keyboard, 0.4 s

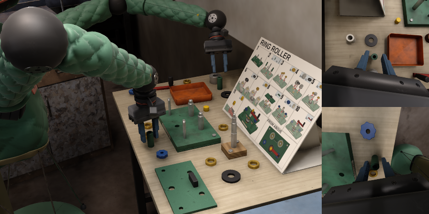R -89 662 1070, 0 100 0, -86 0 -50, 36. L 196 613 1473, 0 85 -53, -100 0 0, 36. Camera 700, -4 46 89, 100 8 0

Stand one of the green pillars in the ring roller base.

R> x36
